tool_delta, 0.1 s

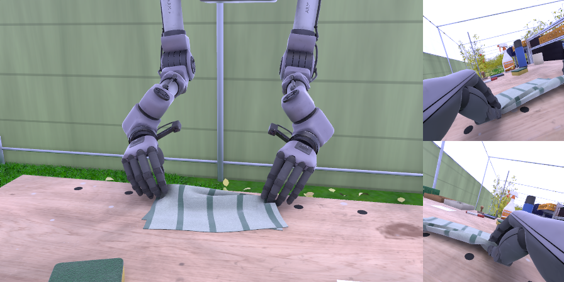R -105 334 766, 36 78 -52, -13 -51 -85, 0, tips 15 43 122, 21 55 125, 5 54 125, -11 50 122, -29 52 109. L 109 334 734, -50 77 -39, 13 51 85, 0, tips 13 -33 126, 20 -46 124, 5 -47 126, -11 -47 122, -28 -48 109. Base. Camera 359, 0 29 96, 100 1 0

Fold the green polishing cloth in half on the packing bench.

R501500500t501511496i499493497m500497498r500500500l500501500 L500500500t504474491i499509496m500506497r500500500l500499500 B500500500
